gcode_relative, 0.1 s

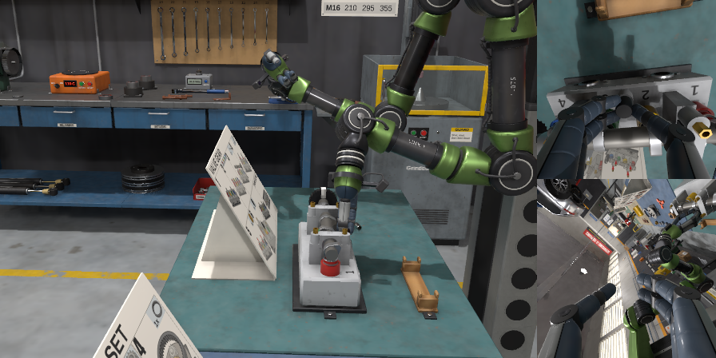R 506 -64 432, -21 98 4, -62 -10 -78, 28, tips 0 -23 145, 12 22 146, -12 22 147. L 360 259 118, 1 -3 -100, 21 98 -3, 12, tips 0 14 144, 12 -16 146, -12 -14 145. Base. Camera 491 1310 585, 4 -95 -32, -100 -4 1

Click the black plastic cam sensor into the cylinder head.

T1 G91 G1 X0.0 Y0.0 Z0.0 A0.0 B0.0 C0.0 S27.8
T2 G91 G1 X0.3 Y-0.2 Z-1.2 A0.3 B0.0 C0.0 S0.0
